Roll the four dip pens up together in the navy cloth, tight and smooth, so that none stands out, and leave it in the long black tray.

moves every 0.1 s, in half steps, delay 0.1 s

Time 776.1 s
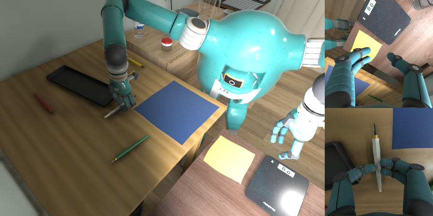C547 R472652388501600501576500435008t500486629i512510630m488510630e462581462 L595628330500600501487501401037t500528646i512474647m488474647e667562348

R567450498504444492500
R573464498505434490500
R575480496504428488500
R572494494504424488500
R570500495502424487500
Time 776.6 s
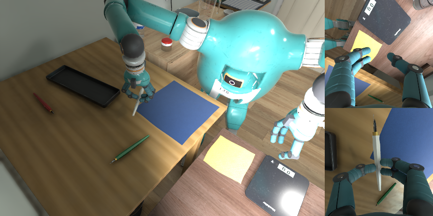C547 R492642388507599508600494494005t500487628i512509630m488509630e461580454 L595628330500600501487501401037t500528646i512474647m488474647e667562348

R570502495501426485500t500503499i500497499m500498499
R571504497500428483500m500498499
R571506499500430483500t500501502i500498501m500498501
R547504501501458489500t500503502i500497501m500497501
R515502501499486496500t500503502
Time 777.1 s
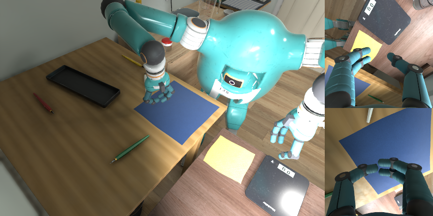C547 R509643388513598515584481550000t500490628i512506630m488506630e461581444 L595629330500600501487501401037t500528646i512474647m488474647e667562348

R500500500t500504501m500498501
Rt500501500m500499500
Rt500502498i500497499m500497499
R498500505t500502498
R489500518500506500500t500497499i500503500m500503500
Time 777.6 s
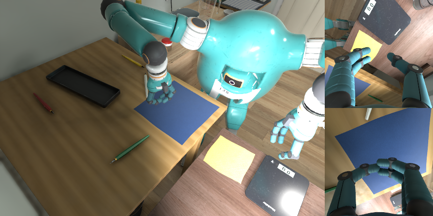C547 R509643388513598515583481552000t500493629i512504630m488504630e461582443 L595629330500600501487501401037t500528646i512474647m488474647e667562348

R477500538500512500500t500489501i500513501m500512501
R455498566500524500500t500486501i500514501m500517501
R435498588500532500500t500488501i500514501
R424500598498538501500i500508500m500508500
R429506601500540500500e556490644
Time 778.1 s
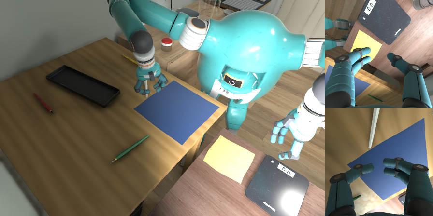C547 R496643406516598510593481531023t500479630i512519631m488519631e466578473 L595628330500600501487501401037t500528646i512474647m488474647e667562348

R450514600502534499500e562496627
R474520591503524501500e561500604
R494518570501516502500e553496573
R504512541500508500500e533496541
R505508520
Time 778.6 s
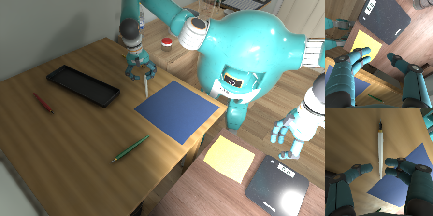C547 R490647427518598507597481511025t500478630i512520631m488520631e480577497 L596628330500600501487501401037t500528646i512474647m488474647e667561348

hold
hold
hold
R500502500
R505512502501502502500
R510524505501504502500
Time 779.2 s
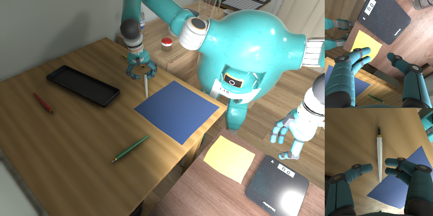C547 R490648428519598507598481511025t500478630i512520631m488520631e480577498 L595629330500600501487501401037t500528646i512474647m488474647e667561348

R510528505500504500500
R508524504
R503514503502502499500
hold
R500500500500500500500
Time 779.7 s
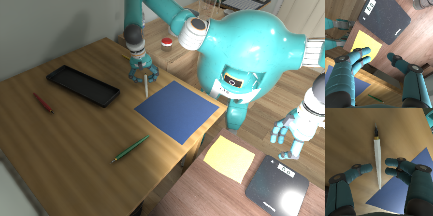C547 R492653429519598508598481508025t500478630i512520631m488520631e480576497 L595628330500600501487501401037t500528646i512474647m488474647e667561348

hold
Rt500502500i500499500m500499500
R499506498504500501500
R499512498510500499500
R499514498510500499500
R499510498508500499500
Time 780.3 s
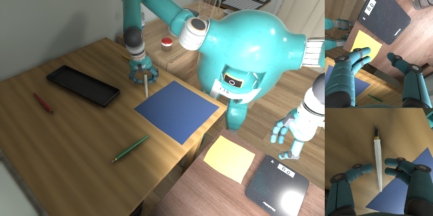C547 R492655428519597513598480507023t500480630i512519631m488520631e478576493 L595629329500600501487501401037t500528646i512474647m488474647e667561348

R499506498
R500506500502500499500
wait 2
R500502500
Rt500504500i500495500m500495500
hold
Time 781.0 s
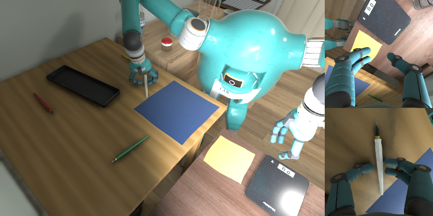C547 R492656428519597515598479507022t500480629i512519631m488519631e476576491 L595628330500600501487501401037t500528646i512474647m488474647e667561348

Ri500495500m500495500
Rt500503500i500495500m500495500
Rt500503500i500495500m500495500
Rt500503500i500495500m500495500
Rt500504500i500498500m500498500
Rt500500499i500499499m500499499
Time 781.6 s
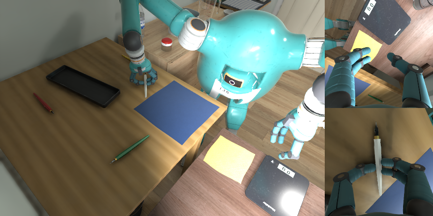C547 R492656428519597515598479507009t500485630i512512631m488511631e476576491 L595628330500600501487501401037t500528646i512474647m488474647e667561348

Rt500502498i500497498m500498498
Rt500502497i500496497
R500502500t500504498i500496498m500496499
hold
hold
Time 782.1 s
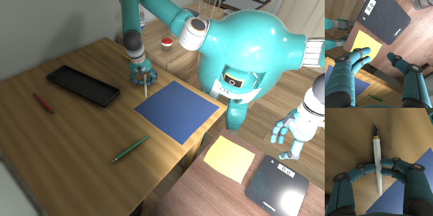C547 R492656428519597515598479507008t500486628i512511631m488511630e476576491 L595628330500600501487501401037t500528646i512474647m488474647e667561348

Ri500496498
hold
hold
hold
R500498500
R500494500
